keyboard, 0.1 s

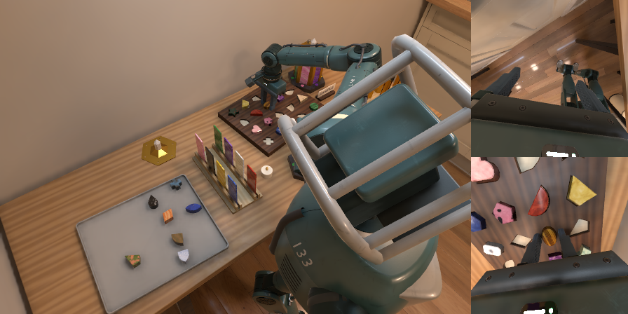R 122 887 954, -1 100 0, -66 0 75, 35. L -110 690 -55, 0 100 0, 10 0 100, 110. Base. Camera 922, 0 78 62, 100 0 0

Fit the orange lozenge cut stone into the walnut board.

R> a1 r10 z5
